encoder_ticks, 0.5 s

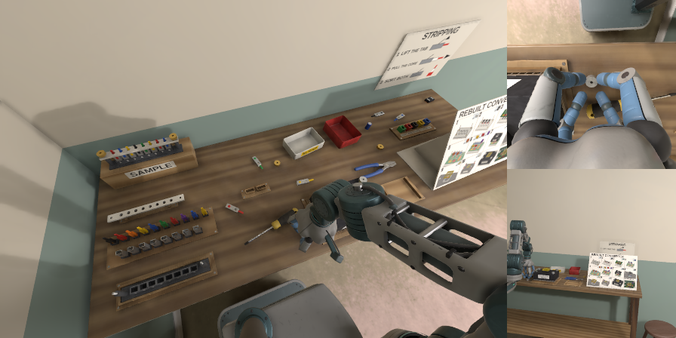R joints -3 -95 16 122 0 42 -35, 181 329 41, 0 0 -100, -68 74 0, 33, tips 0 -26 157, 26 0 158, 0 25 158, -25 0 157. Torso joints 578. Base. Head 70 58. Camera -36 228 696, 18 50 -85, 94 -34 0
2015,967,2228,3440,2047,2524,1653,33,0,-26,157,26,0,158,0,25,158,-25,0,157,578,0,0,2048,2844,2708

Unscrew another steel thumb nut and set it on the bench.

2006,1011,2104,3351,2044,2739,1928,36,0,-27,157,28,0,158,0,27,157,-27,0,157,578,0,0,2048,2843,2708
